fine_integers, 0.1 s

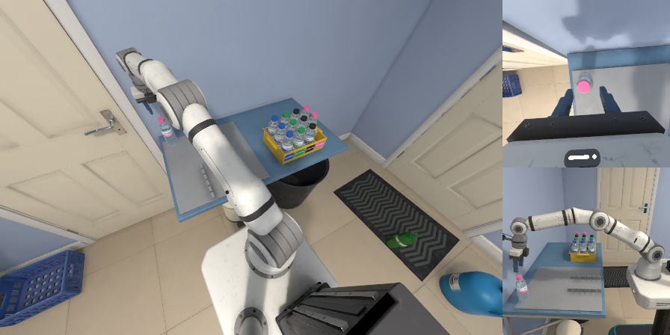R 803 144 230, 21 -1 -98, -6 -100 0, 50. Base. Camera -12 114 692, 52 -30 -80, -50 -86 0
80280,14421,22990,31172,-976,3307,5035,0,0,0

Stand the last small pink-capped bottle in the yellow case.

80618,15079,21875,31205,-968,3368,5035,0,-2,0
